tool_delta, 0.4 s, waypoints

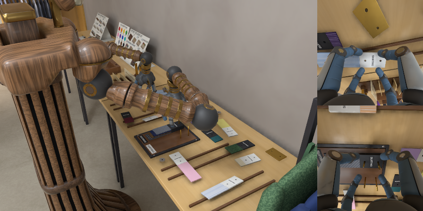R 58 850 1340, 0 100 0, 96 0 -28, 89, tips 0 -55 179, 54 0 179, 0 54 178, -54 0 178. L -134 866 1723, -12 97 22, -49 14 -86, 66, tips 0 44 178, 46 2 178, -3 -42 178, -43 -3 178. Base. Camera 928, -2 49 87, 100 4 0

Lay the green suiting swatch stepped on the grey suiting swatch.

R492554467502499451504t500499500i502500500m500503500r497500500 L570548435499505562485t500495498i490498497m503507498r509503497 B500500500
